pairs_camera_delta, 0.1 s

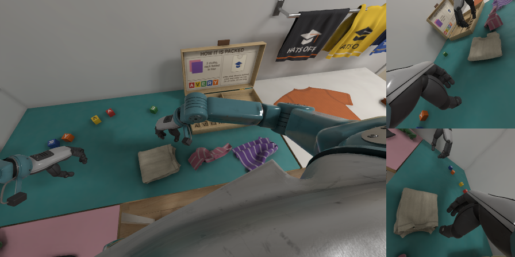R -95 37 582, 0 56 83, -95 -26 18, 39, tips 15 20 125, 21 74 126, 4 74 126. L -412 136 514, 0 56 83, -42 75 -51, 36, tips 15 -22 124, 21 -72 125, 4 -72 125. Base. Head -26 56. Camera 1424, 0 -56 -83

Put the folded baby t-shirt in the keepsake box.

R: position x=-26 y=+16 z=+1 rotation rx=+0.0 ry=-4.2 rz=-6.2 grip=-1 thumb thumb_x=+0 thumb_y=+0 thumb_z=+0 index index_x=+0 index_y=+0 index_z=+0 middle middle_x=+0 middle_y=+0 middle_z=+0 | L: position x=+0 y=+0 z=+0 grip=+1 thumb thumb_x=+0 thumb_y=+0 thumb_z=+0 index index_x=+0 index_y=+0 index_z=+0 middle middle_x=+0 middle_y=+0 middle_z=+0 | base forward=+0 left=+0 turn_left=+0.0 | head pan=+0.1 tilt=+0.0
